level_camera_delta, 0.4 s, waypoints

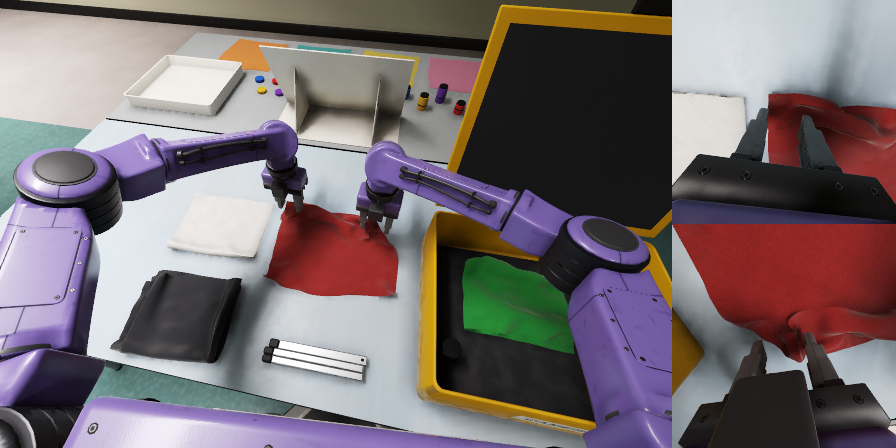R 98 603 429, 1 100 3, -96 1 28, 49. L -119 602 494, 0 100 3, 96 0 -27, 39. Base. Head 6 54. Camera 642, 0 81 58, 100 0 0

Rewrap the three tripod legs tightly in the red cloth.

R505454491496495501500 L500457481496477500504 B500500500
